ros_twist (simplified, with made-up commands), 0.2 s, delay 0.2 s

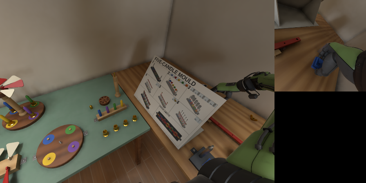R 385 -674 831, 5 -9 -99, 90 44 0, 38, tips 15 19 124, 24 72 126, 7 73 125, -10 42 57. Base. Camera 126 -31 1345, 67 -27 -69, -37 -93 0

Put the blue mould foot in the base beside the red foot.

twist: {linear: {x: 0.001, y: 0.003, z: 0.097}, angular: {x: 0.00, y: 0.00, z: 0.00}}
gripper: {position: 0.024}
thumb: {thumb_x: 0.000, thumb_y: 0.000, thumb_z: 0.000}
index: {index_x: 0.000, index_y: 0.000, index_z: 0.000}
middle: {middle_x: 0.000, middle_y: 0.000, middle_z: 0.000}
ring: {ring_x: 0.000, ring_y: 0.000, ring_z: 0.000}
cmd_vel: {linear: {x: 0.000, y: 0.000}, angular: {z: 0.00}}
